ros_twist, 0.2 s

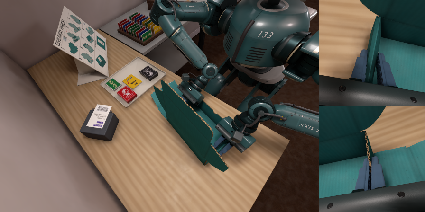R 478 -9 50, 82 -2 -57, -3 -100 0, 2. L 476 227 51, 58 -1 -81, -3 -100 0, 18. Base. Camera 690 276 617, -24 -50 -83, -81 58 -12

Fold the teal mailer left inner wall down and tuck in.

right_twist: {linear: {x: 0.000, y: 0.000, z: 0.000}, angular: {x: 0.00, y: 0.00, z: 0.00}}
right_gripper: {position: 0.000}
left_twist: {linear: {x: -0.002, y: 0.017, z: -0.002}, angular: {x: 0.00, y: 0.01, z: 0.01}}
left_gripper: {position: 0.009}
cmd_vel: {linear: {x: 0.000, y: 0.000}, angular: {z: 0.00}}
